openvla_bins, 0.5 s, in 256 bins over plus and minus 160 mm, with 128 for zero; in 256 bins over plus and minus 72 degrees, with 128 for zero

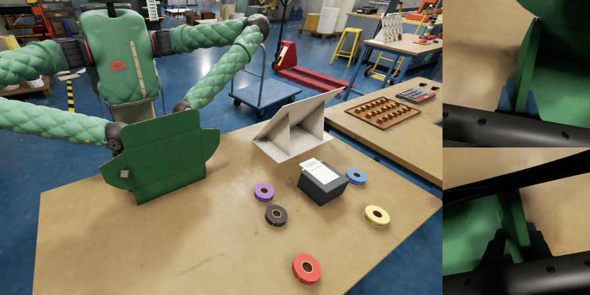R -300 132 767, -1 78 62, -86 31 -40, 37. L -97 65 867, 19 93 31, -86 31 -40, 9. Base. Camera 611, 1 -78 -62

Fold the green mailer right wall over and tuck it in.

121 134 125 128 127 129 40 128 128 128 128 128 128 17 128 128 128
